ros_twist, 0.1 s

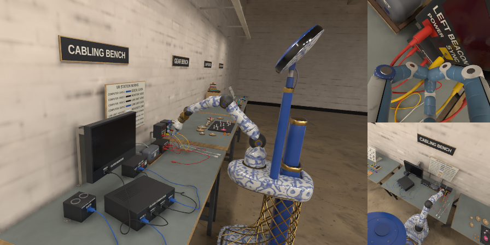R 723 -76 163, 56 0 -83, 35 -90 24, 0, tips 0 -8 134, 5 4 130, -7 7 134. Base. Camera 97 1527 702, 30 -92 -24, -95 -32 6

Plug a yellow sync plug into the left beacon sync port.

twist: {linear: {x: 0.010, y: 0.002, z: 0.008}, angular: {x: 0.00, y: 0.00, z: 0.00}}
gripper: {position: 0.012}
thumb: {thumb_x: 0.000, thumb_y: 0.000, thumb_z: 0.000}
index: {index_x: 0.000, index_y: 0.000, index_z: 0.000}
middle: {middle_x: 0.000, middle_y: 0.000, middle_z: 0.000}
cmd_vel: {linear: {x: 0.000, y: 0.000}, angular: {z: 0.00}}
